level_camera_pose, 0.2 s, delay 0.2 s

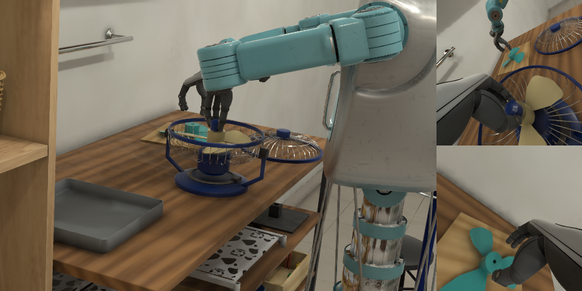R -32 544 2249, 0 100 0, -79 0 61, 60, tips 15 9 124, 21 84 126, 4 84 125. L 40 473 1822, 1 100 -1, 39 -1 -92, 25, tips 15 -27 124, 21 -67 126, 4 -66 125. Base. Camera 642, 2 28 96, 100 -9 0
R492636812500600500421500561060t500500500i500500500m500500500 L510618706501600499539499408025t500500500i500500500m500500500 B500500500

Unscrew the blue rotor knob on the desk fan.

Rm500499500 L509618706500600500597500475010t502481494i499514496m500504499
